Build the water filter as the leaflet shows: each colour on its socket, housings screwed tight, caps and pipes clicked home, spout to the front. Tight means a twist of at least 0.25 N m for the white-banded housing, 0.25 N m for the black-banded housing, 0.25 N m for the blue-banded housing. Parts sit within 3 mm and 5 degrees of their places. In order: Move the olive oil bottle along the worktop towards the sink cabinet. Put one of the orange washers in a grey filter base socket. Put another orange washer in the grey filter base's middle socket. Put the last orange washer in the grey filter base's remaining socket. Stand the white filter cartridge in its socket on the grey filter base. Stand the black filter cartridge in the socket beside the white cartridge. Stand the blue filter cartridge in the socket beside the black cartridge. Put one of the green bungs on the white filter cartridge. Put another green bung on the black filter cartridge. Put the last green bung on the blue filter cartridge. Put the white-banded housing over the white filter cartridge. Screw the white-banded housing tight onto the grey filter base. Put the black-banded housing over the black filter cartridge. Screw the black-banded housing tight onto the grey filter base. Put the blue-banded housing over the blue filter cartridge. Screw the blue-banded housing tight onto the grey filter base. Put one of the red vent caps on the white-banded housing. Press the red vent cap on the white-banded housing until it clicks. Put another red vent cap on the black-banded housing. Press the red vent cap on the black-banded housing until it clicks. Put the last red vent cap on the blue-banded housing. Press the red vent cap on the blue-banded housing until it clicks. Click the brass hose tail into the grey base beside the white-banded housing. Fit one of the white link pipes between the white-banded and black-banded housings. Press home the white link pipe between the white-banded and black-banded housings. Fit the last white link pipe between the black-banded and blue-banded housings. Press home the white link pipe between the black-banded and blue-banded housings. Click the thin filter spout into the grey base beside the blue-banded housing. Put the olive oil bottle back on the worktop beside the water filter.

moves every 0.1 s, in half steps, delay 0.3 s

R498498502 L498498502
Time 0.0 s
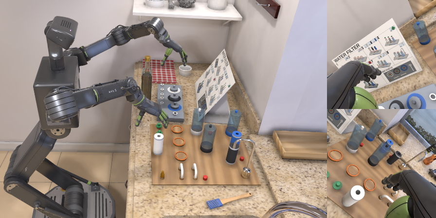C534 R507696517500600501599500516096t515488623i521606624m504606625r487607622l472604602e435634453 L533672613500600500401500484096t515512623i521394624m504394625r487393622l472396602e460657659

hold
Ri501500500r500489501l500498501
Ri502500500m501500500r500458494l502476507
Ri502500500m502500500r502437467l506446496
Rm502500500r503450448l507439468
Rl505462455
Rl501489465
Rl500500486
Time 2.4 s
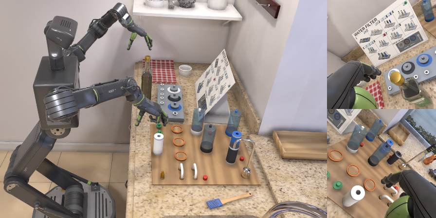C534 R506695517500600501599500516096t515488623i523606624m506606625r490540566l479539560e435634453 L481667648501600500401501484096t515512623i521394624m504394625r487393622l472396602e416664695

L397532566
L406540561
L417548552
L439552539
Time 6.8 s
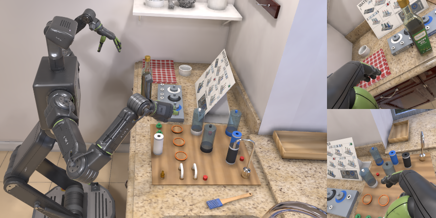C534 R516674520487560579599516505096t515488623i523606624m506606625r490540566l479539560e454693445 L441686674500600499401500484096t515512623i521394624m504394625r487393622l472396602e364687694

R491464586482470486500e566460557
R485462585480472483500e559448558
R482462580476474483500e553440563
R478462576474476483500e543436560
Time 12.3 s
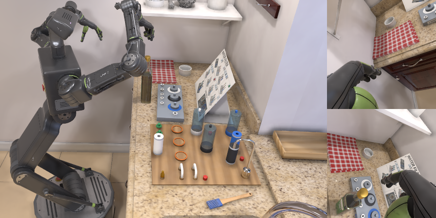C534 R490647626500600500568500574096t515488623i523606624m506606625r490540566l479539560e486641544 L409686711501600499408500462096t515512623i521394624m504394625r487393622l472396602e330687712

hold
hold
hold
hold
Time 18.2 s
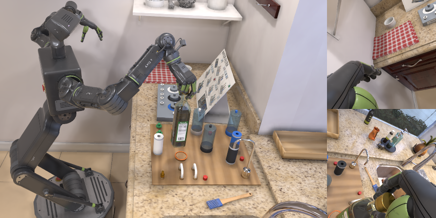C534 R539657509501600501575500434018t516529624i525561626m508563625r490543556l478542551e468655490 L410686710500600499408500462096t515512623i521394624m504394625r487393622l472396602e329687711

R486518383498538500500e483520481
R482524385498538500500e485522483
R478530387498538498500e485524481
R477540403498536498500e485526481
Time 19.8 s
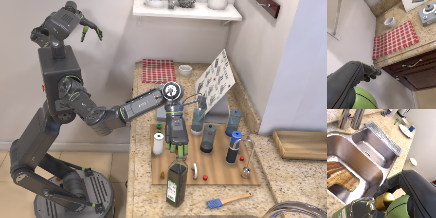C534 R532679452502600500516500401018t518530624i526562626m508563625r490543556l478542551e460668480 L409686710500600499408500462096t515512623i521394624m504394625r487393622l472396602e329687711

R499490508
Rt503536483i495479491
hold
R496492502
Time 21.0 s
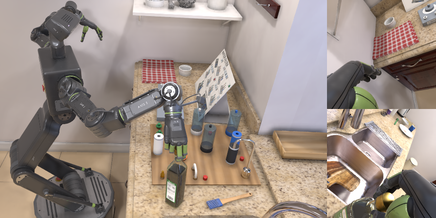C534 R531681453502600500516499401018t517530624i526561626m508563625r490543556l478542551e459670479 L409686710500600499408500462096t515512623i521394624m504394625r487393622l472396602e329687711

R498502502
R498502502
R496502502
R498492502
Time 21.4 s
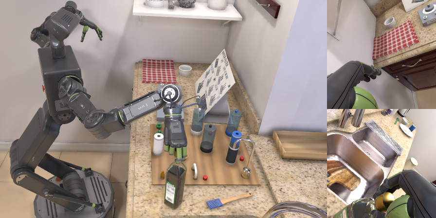C534 R531683453502600500516499401018t517530624i526561626m508563625r490543556l478542551e459671479 L409686710500600499408500462096t515512623i521394624m504394625r487393622l472396602e329687711

hold
hold
hold
R496492504
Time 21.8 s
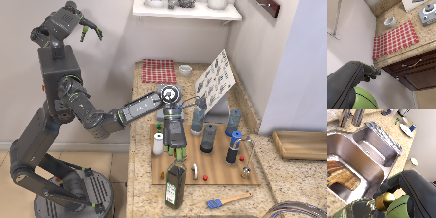C534 R531683453502600500516500401018t517530624i526561626m508563625r490543556l478542551e459671479 L409686710501600499408500462096t515512623i521394624m504394625r487393622l472396602e329687711

hold
R498496502t503530488i495483493m498485493
R498496502t501512497i498493498m499494498
Rt500499500i500501500m500501500
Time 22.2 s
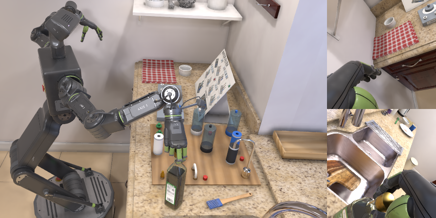C534 R531683453502600500516500401018t517530624i526561626m508563625r490543556l478542551e459671479 L409686710500600499408500462096t515512623i521394624m504394625r487393622l472396602e329687711

Rt500497500i501503500m501503500
Rt500496500i501505500m501505500
Rt499486499i500516499m500515499r500500503l500500502
Rt498476500i500529498m499525500r500499504l500499503
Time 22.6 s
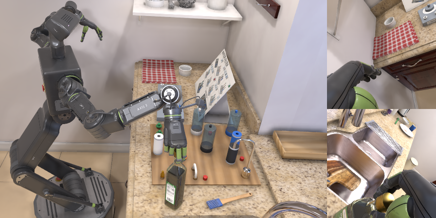C534 R531683453503600500516499401021t518528624i526563626m507564625r490543556l478542551e459671478 L409686710501600499408500462096t515512623i521394624m504394625r487393622l472396602e329687711

Rt498475500i498529499m499526500r500496505l501498506
Ri497516500r500498505l500499503
Rm499507500r500500504l501498503
Rr500501503l501499503
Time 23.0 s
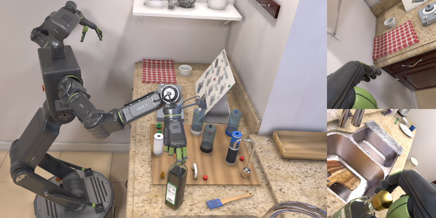C534 R531683453503600500516499401061t516509625i527586625m508584625r490542559l478541554e459671479 L409686710501600499408500462096t515512623i521394624m504394625r487393622l472396602e330687711

Rr500500502
Rr500500502l500500502
hold
R500494502r500500501
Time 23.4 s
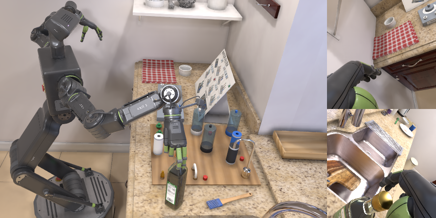C534 R531683453503600500516499401083t515498624i524596625m506596625r490541564l479539558e459671479 L409686710501600499408500462096t515512623i521394624m504394625r487393622l472396602e330687711

R500476502
R500452502
R498432504
R499420508500498500500
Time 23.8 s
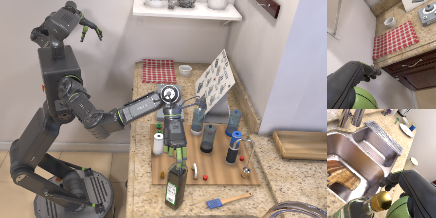C534 R531682453502600500516500401083t515498624i524596625m506596625r490541566l479539560e459670479 L409686710501600499408500462096t515512623i521394624m504394625r487393622l472396602e330687711

R501432520498496500500
R502450534498492500500
R506472556500488500500e498478506
R510492580500486500500e490474501
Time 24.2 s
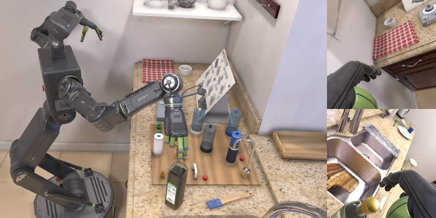C534 R531669454503600500517500401083t515498624i524596625m506596625r490541566l479539560e462664483 L409686710501600499408500462096t515512623i521394624m504394625r487393622l472396602e330687711

R509516598500486500500e484482495
R510534610500482500500e490494495
R510548612502480502500e500504498
R512558609502480502500e508510501
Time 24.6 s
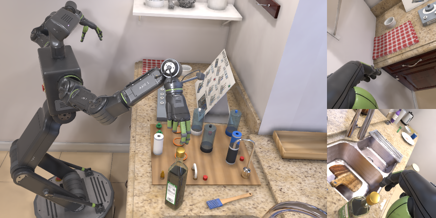C534 R533663468503600499526499403083t515498624i524596625m506596625r490541566l479539560e461657484 L409686710501600499408500462096t515512623i521394624m504394625r487393622l472396602e330687711

R512564607502480500500e514512505
R511566605502480500500e517508509
R509568604502482500500e519504513
R509570604502480500500e521500517
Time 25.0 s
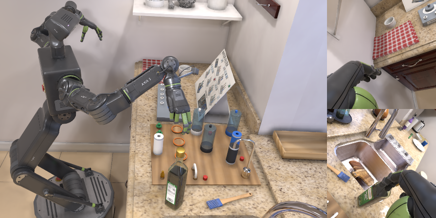C534 R535674492502600499540498408083t515498624i524596625m506596625r490541566l479539560e462659484 L409686710501600499408500462096t515512623i521394624m504394625r487393622l472396602e329687711

R509572602502480500500e526498522
R509572598502480502500e530496528
R509574596502480502500e534496534
R511576597502480500500e539496539
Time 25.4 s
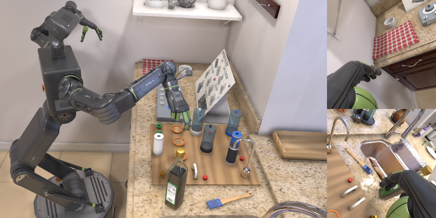C534 R537690515502600500553499415083t515498624i524596625m506596625r490541566l479539560e467659488 L409686710501600499408500462096t515512623i521394624m504394625r487393622l472396602e330687712

R511576595502480500500e541496545
R509574596500480500500
R509576594500482500500
R509576594502482500500
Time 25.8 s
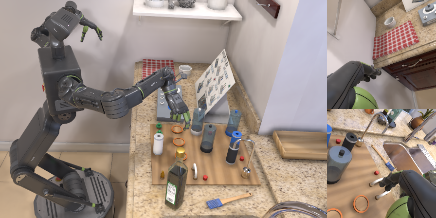C534 R539706536501600500565499424083t515498624i524596625m506596625r490541566l479539560e476658497 L409686710501600499408500462096t515512623i521394624m504394625r487393622l472396602e329687711

R508570588502482500500
R506564580502482500500e534512560
R504554560502486500500e525510548
R503540538500490500500
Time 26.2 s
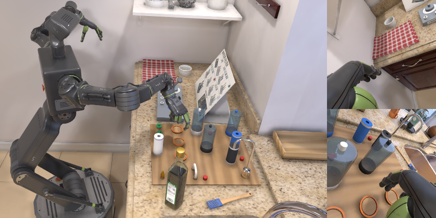C534 R541724557501600500575500434083t515498624i524596625m506596625r490541566l479539560e486660510 L409686711500600499408500462096t515512623i521394624m504394625r487393622l472396602e329687711

R501520518
hold
R498498496502500498500
R498498496
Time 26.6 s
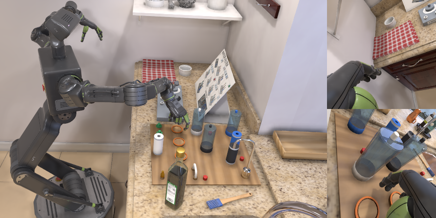C534 R542735570500600500581500441083t515498624i524596625m506596625r490541566l479539560e490662519 L409686711501600499408500462096t515512623i521394624m504394625r487393622l472396602e330687711

hold
hold
hold
R500498496
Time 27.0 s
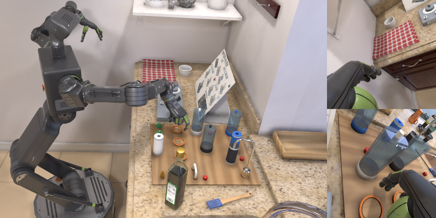C534 R542735570501600500581499441083t515498624i524596625m506596625r490541566l479539560e490662518 L409686711501600499408500462096t515512623i521394624m504394625r487393622l472396602e330687711

R500500494
R500500494
hold
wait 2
R496514498t500506500i500495500m500495500
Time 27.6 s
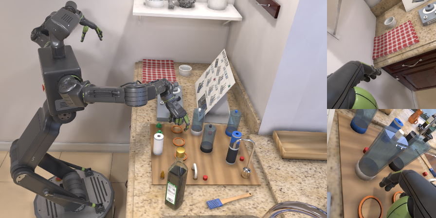C534 R543735569501600500581499441083t515498624i524596625m506596625r490541566l479539560e490663518 L409686711501600499408500462096t515512623i521394624m504394625r487393622l472396602e330687711

R496530500502500502500
R496534500t500505500i500495500m500495500
R498526498t500505500i500495500m500495500e506528500
R498514498t500505500i500495500m500495500e504526496
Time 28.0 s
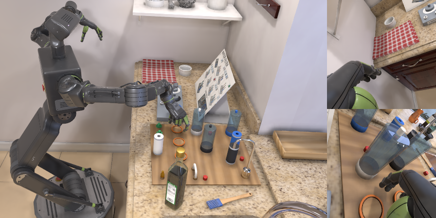C534 R542738569500600501581500441075t515502624i524592625m506592625r490541566l479539560e490664518 L409686711501600499408500462096t515512623i521394624m504394625r487393622l472396602e330687711

Rt500505500i500495500m500495500
Rt500505500i500495500m500495500
Rt500505500i500495500m500495500
Rt500504500i500495500m500495500
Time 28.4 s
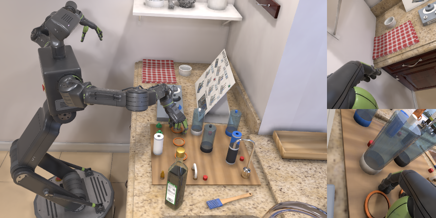C534 R542742569500600501581500441064t515508624i524586625m506587625r490541566l479539560e491668518 L409686711501600499408500462096t515512623i521394624m504394625r487393622l472396602e329687711

Rt500504500i500495500m500495500
Rt500499500i500501500m500495500
Rt500501500i500499500m500499500
Rt500506500i500498500m500499500r500500499l500500499
Rt500511499i500495499m500497499r500500497l500500497
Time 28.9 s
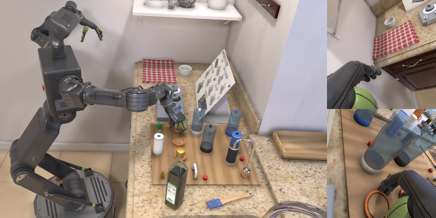C534 R542742569500600501581500441056t515510624i524581626m506580625r490541566l479539560e491668518 L409686711501600499408500462096t515512623i521394624m504394625r487393622l472396602e330687711

Rt500513499i499494500m500495499l501500497
Rr500500497
R500496498t501512499i499493500m500493499r500500497l501501497
R500482500500498500500
R500466506500494500500m500494499r500500497l500500498
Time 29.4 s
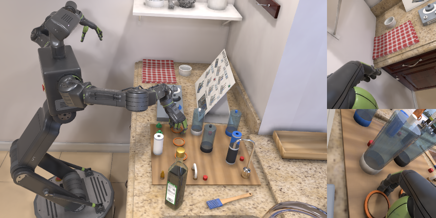C534 R542742569500600501581501441054t515512624i524581626m506580625r490540563l479539557e491668518 L409686711501600499408500462096t515512623i521394624m504394625r487393622l472396602e330687711

R498460528500486500500r500500497l500500498
R498458554500478500500
R498458582500470500500r499501497l500501498e509474543
R499460600500464500500
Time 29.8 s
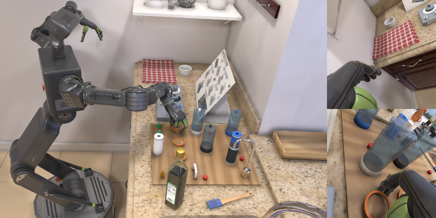C534 R542738571500600501583501444054t515512624i523581626m506580625r491540560l479540554e491666518 L409686710501600499408500462096t515512623i521394624m504394625r487393622l472396602e330687711

R500462610500462498500
R498468614500460498500r500501499l500501499
R498474612500460500500e509490570
R498474614502460500500e505490574
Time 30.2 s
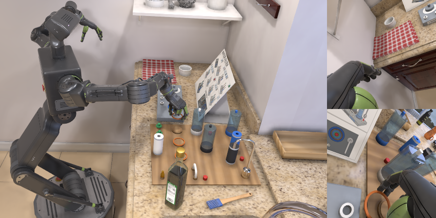C534 R542729590500600501594500465054t515512624i523581626m506580625r490541557l479540552e493662529 L409686711501600499408500462096t515512623i521394624m504394625r487393622l472396602e330687711

R498478614502460500500e503498574
R498484614500460500500e501506578
R498488612500462498500e498510580
R498494614502462498500e494518583
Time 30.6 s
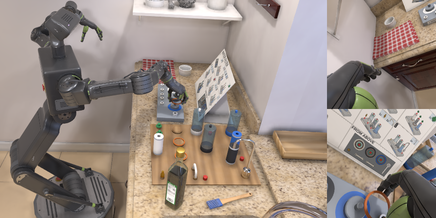C534 R542723616500600500600500495054t515512624i523581626m506580625r490542556l478541551e495661546 L409686711500600499408500462096t515512623i521394624m504394625r487393622l472396602e330687711

R498504614502460500500e490528585
R498512610502462500500
R499524594502466498500
R499534572502472498500
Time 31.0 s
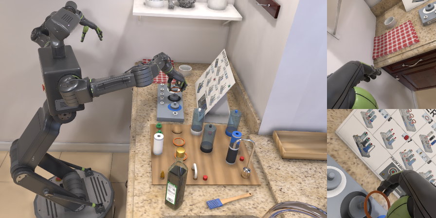C534 R541722642500600500597500525054t515512624i523581626m506580625r490542556l478541551e493664564 L409686711501600499408500462096t515512623i521394624m504394625r487393622l472396602e330687712

R499540544502478498500
R500538522502484500500
R500522504502492500500
hold
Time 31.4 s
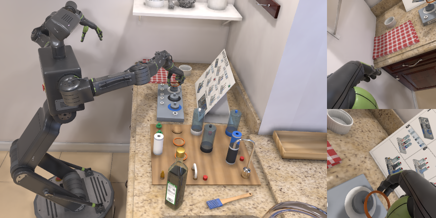C534 R541728661500600500588500547054t515512624i523581626m506580625r490542556l478541551e490674578 L409686711501600499408500462096t515512623i521394624m504394625r487393622l472396602e330687712

hold
hold
hold
R500502498
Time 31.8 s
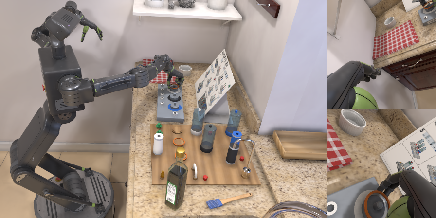C534 R541732663500600501585499552054t515512624i523581626m506580625r490542556l478541551e490676579 L409686711501600499408500462096t515512623i521394624m504394625r487393622l472396602e330687712

R502506496500500502500
R502508496
R500506496
R498508498
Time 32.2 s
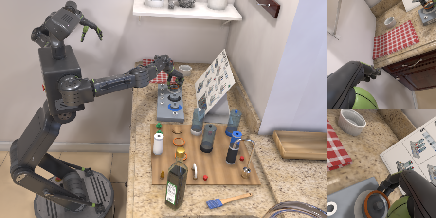C534 R541733663500600501585500552054t515512624i523581626m506580625r490542556l478541551e490677579 L409686711501600499408500462096t515512623i521394624m504394625r487393622l472396602e330687712

R498508496
R498508496
R500508496
R500508496
